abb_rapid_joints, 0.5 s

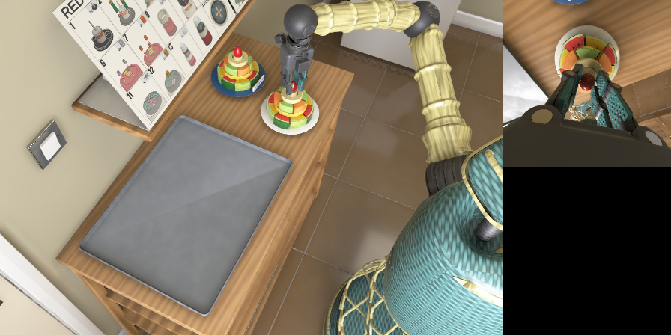R joints 136 70 72 113 -65 -108 -80, 567 -409 1003, 0 -1 -100, -83 -56 1, 25. Torso joints 379. Camera 481 570 2036, 11 -53 -84, -97 -22 1
MoveAbsJ [136.5,70.2,72.3,113.0,-65.4,-108.5,-80.1], vmax, fine, tool0;
g_MoveTo 25.4;
Set_torso [379.2];

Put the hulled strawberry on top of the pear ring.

MoveAbsJ [136.1,70.5,71.8,113.5,-65.7,-108.0,-80.1], vmax, fine, tool0;
g_MoveTo 23.8;
